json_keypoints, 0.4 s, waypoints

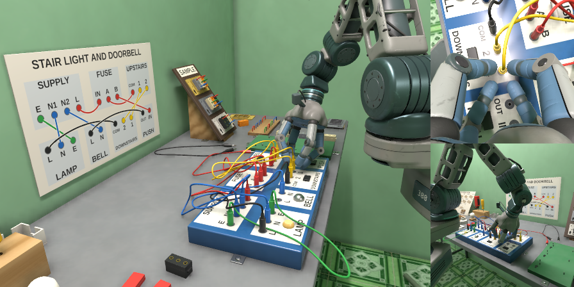R 316 -278 68, 39 35 -85, 4 -93 -37, 27, tips 0 -23 158, 22 0 157, 0 23 157, -23 0 157. Base. Camera 651 449 396, -16 -93 -33, -98 18 -5
{"arm": {"points": [269.8, -320.9, 170.4, 315.3, -256.8, 76.9, 316.9, -300.0, 59.6], "thumb": [0.0, -22.9, 157.7], "index": [22.4, 0.0, 157.5], "middle": [0.0, 22.6, 157.4], "ring": [-22.5, 0.0, 157.4]}, "base": [0.0, 0.0, 0.000]}

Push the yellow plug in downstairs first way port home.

{"arm": {"points": [314.7, -286.1, 193.0, 323.6, -247.9, 77.2, 329.2, -294.3, 71.8], "thumb": [0.0, -22.4, 157.4], "index": [22.4, 0.0, 157.2], "middle": [0.0, 22.8, 157.3], "ring": [-22.7, 0.0, 157.4]}}
